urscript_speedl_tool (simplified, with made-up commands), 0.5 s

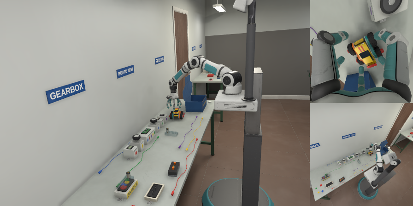R 146 692 2205, 0 100 0, 11 0 99, 106, tips 0 -61 147, 57 -19 147, 35 49 147, -36 50 147, -57 -19 147. Base. Camera 843, -2 28 96, 100 8 0

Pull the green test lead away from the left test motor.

speedl(in_tool([0.065, -0.202, -0.076, 0.01, 0.00, -0.59]), a=5)
rq_move(142)
set_thumb([0.000, 0.025, 0.000])
set_index([-0.032, 0.012, 0.000])
set_middle([-0.020, -0.029, 0.000])
set_ring([0.020, -0.027, 0.000])
set_little([0.032, 0.010, 0.000])
set_base([0.000, 0.000, 0.000])
